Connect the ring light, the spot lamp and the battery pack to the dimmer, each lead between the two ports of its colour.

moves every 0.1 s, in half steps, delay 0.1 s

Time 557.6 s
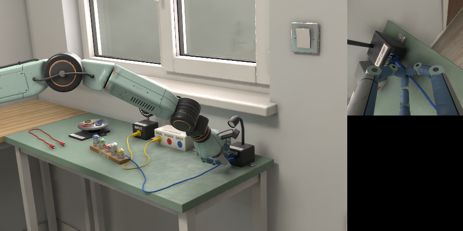C515 R528640619546577545446564446001t500494630i509504633m491504633e420555587

R511500510t500507495i484492487m516492487
R514498515t500508495i482491485m517491485
R516500516
hold
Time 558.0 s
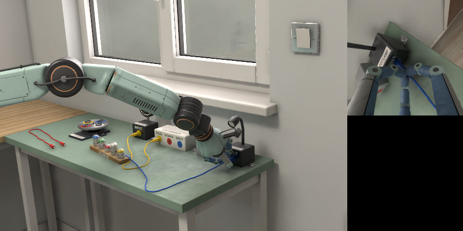C515 R530640621546577545445564446001t500496629i508505633m491505633e421560588

hold
R503500505m518489485
R498500499i483489485
R497502497
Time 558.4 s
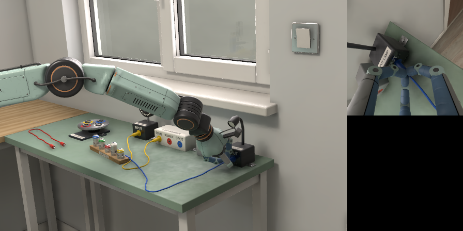C515 R530640621546577545446564446000t500495630i508505633m491505634e421558588

R495502496
R497500497t500508494m518490484
Rt500507495i484491486m516492486
Rt500505497i486493489m514494489
